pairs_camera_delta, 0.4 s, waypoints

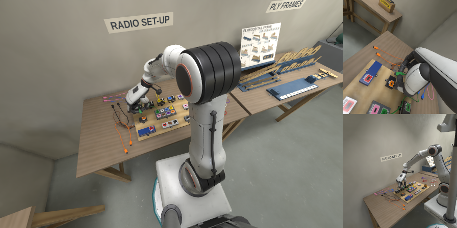R -201 -14 741, 1 62 79, -93 29 -21, 0, tips 23 53 154, 27 81 155, 9 64 89, -15 61 80, -32 60 72. Base. Camera 715, 0 -58 -81

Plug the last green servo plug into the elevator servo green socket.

position x=+9 y=-72 z=+26 rotation rx=+20.2 ry=-8.3 rz=+3.7 thumb thumb_x=+4 thumb_y=+21 thumb_z=-11 index index_x=+3 index_y=-20 index_z=-12 middle middle_x=+0 middle_y=-1 middle_z=+0 ring ring_x=+0 ring_y=+0 ring_z=+0 little little_x=+1 little_y=-1 little_z=+1
